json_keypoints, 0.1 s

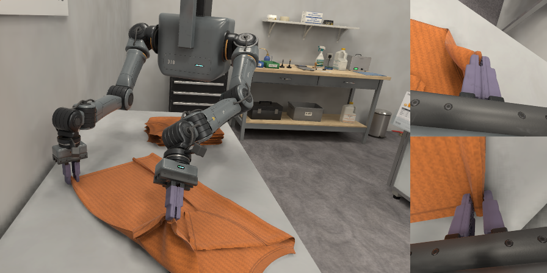R 643 -174 815, 0 0 -100, 88 -47 0, 17. L 845 279 932, 74 27 -62, 56 -76 33, 3. Base. Camera 1397 501 1344, -90 -27 -35, -31 95 8
{"right": {"points": [642.3, -173.4, 934.7, 626.1, -164.8, 814.6, 659.0, -182.4, 814.7]}, "left": {"points": [755.8, 245.8, 1005.4, 851.0, 269.7, 935.5, 838.0, 287.5, 927.7]}, "base": [0.0, 0.0, 0.000]}

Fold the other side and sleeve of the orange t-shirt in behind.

{"right": {"points": [639.6, -172.3, 932.7, 625.0, -164.8, 812.7, 654.5, -180.4, 812.7]}, "left": {"points": [755.6, 245.8, 1005.3, 850.0, 270.9, 934.9, 838.5, 286.5, 928.1]}}
